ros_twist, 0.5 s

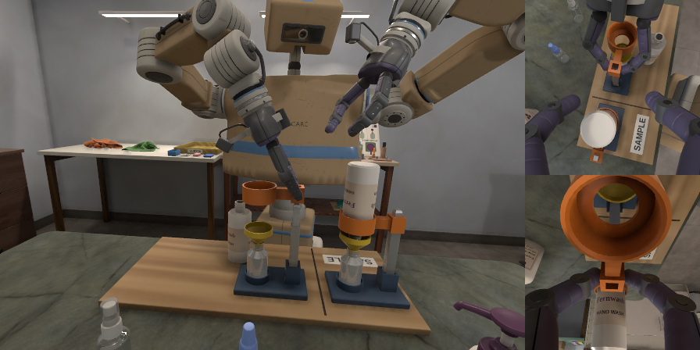R 404 73 201, -8 47 -88, -98 -18 -1, 16, tips 0 -17 145, 0 16 145. L 376 141 311, 25 -48 -84, -91 -42 -2, 65, tips 0 41 146, 0 -40 147. Base. Camera 831 123 325, -94 -24 -23, -26 97 3

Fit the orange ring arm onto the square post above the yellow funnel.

right_twist: {linear: {x: 0.000, y: 0.000, z: -0.024}, angular: {x: -0.03, y: -0.01, z: -0.02}}
right_gripper: {position: 0.002}
right_thumb: {thumb_x: 0.000, thumb_y: 0.000, thumb_z: 0.000}
right_index: {index_x: 0.000, index_y: 0.000, index_z: 0.000}
left_twist: {linear: {x: 0.000, y: 0.000, z: 0.000}, angular: {x: 0.00, y: 0.00, z: 0.00}}
left_gripper: {position: 0.065}
left_thumb: {thumb_x: 0.000, thumb_y: 0.000, thumb_z: 0.000}
left_index: {index_x: 0.000, index_y: 0.000, index_z: 0.000}
cmd_vel: {linear: {x: 0.000, y: 0.000}, angular: {z: 0.000}}
